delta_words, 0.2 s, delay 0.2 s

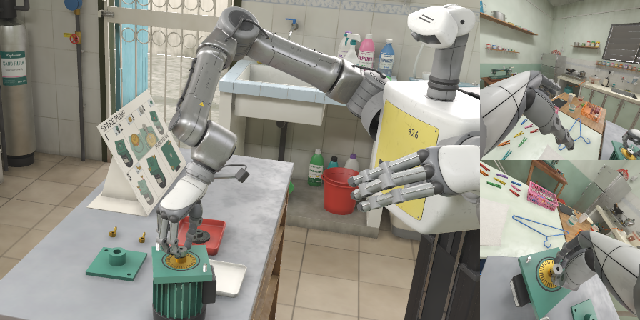R -84 640 1066, 0 100 0, -67 1 -74, 20, tips 15 31 134, 26 68 136, 7 67 136, -11 43 71. L 220 328 733, -67 62 40, 69 32 65, 104, tips 9 10 133, 25 -112 135, 7 -113 135, -11 -113 131. Base. Camera 818, 2 38 93, 100 -6 0

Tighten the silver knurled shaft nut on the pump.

R right 1 cw 32 close 18t502520495i499493498m500494497r500500497 L right 0 B500500500
